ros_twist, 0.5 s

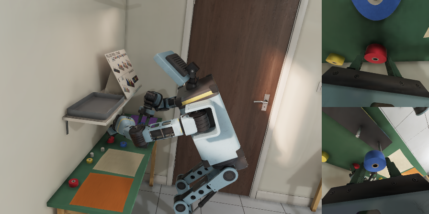R 430 -78 149, 20 28 -94, -82 57 -1, 56. L 651 -48 23, 46 -27 -85, 50 87 -1, 57. Base. Camera 162 1384 804, 10 -94 -33, -99 -13 9

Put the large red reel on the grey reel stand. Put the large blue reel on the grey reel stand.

right_twist: {linear: {x: -0.018, y: 0.040, z: 0.003}, angular: {x: -0.01, y: 0.00, z: 0.07}}
right_gripper: {position: 0.051}
left_twist: {linear: {x: 0.000, y: 0.000, z: 0.000}, angular: {x: 0.00, y: 0.00, z: 0.00}}
left_gripper: {position: 0.052}
cmd_vel: {linear: {x: 0.000, y: 0.000}, angular: {z: 0.000}}
